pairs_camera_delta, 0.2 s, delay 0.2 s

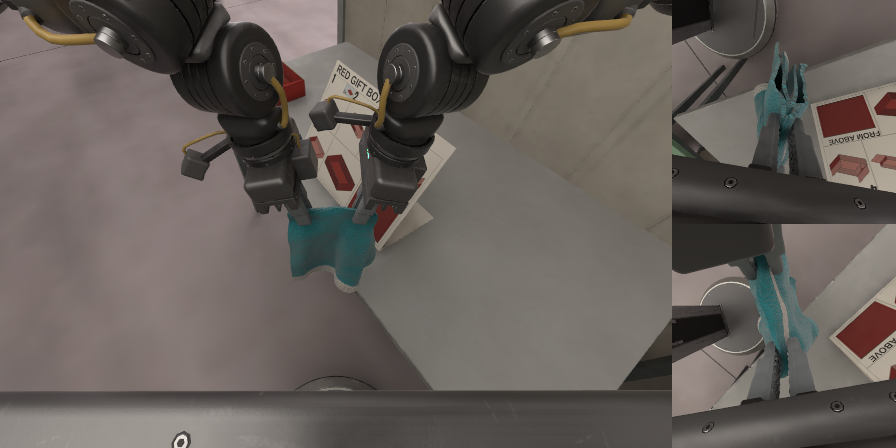R 36 -18 422, -23 56 80, -1 -82 57, 10. L -48 -17 420, 23 56 79, 0 -82 58, 11. Base. Head 0 55. Camera 1440, 0 -57 -82

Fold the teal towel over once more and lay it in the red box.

R: position x=+1 y=+0 z=+0 rotation rx=+0.0 ry=+0.0 rz=-0.1 grip=-4 | L: position x=+0 y=+0 z=+0 rotation rx=+0.0 ry=-0.1 rz=+0.0 grip=-5 | base forward=-1 left=+0 turn_left=+2.1
